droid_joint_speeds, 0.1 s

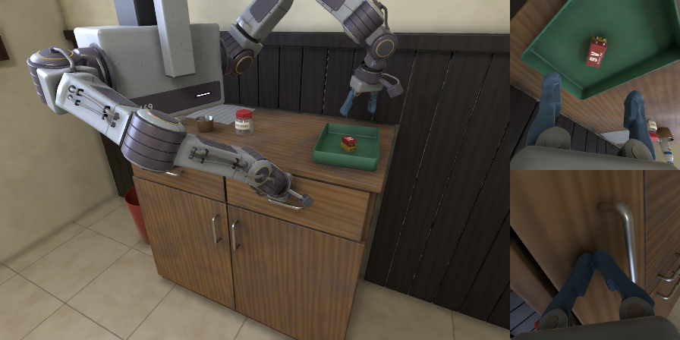R joints 76 -6 62 74 16 -16 -23, 288 179 101, -24 72 -65, 20 -62 -76, 0. L joints 147 20 -2 96 44 -52 -76, 359 390 303, -22 13 -97, -49 -87 0, 72. Torso joints 400. Base. Camera 715 -362 548, -63 61 -48, 71 71 -2

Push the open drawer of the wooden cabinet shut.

[0.00, 0.04, 0.00, 0.02, -0.01, -0.01, -0.01, 1.00, 0.00, 0.00, -0.01, 0.00, 0.00, 0.00, -0.01, 0.00, 0.000, 0.000, 0.000, 0.00]
